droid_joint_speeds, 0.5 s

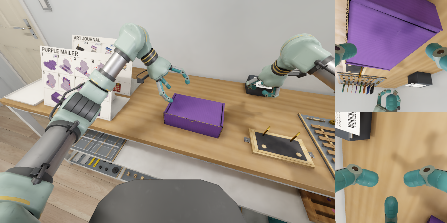R joints 86 55 -68 88 97 -107 -80, 631 -425 135, 48 -16 -86, -67 57 -48, 36, tips 0 -26 132, 22 13 133, -22 13 133. L joints 78 10 -44 72 123 -119 -50, 590 -31 160, 2 -57 -82, 83 46 -30, 100, tips 0 58 147, 50 -29 147, -50 -29 147. Torso joints 232. Base. Head 0 43. Camera 110 -2 474, 73 0 -68, 0 -100 0

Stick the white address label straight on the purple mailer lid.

[-0.35, 0.03, 0.17, -0.38, -0.82, 1.03, -1.20, 0.75, 0.000, 0.000, 0.000, 0.000, 0.000, 0.000, 0.000, 0.000, 0.000, -0.02, -0.33, 0.39, -0.59, -0.45, 0.30, -1.30, 0.30, 0.000, 0.000, 0.000, 0.000, 0.000, 0.000, 0.000, 0.000, 0.000, 0.000, 0.000, 0.000, 0.000, 0.00, 0.00]
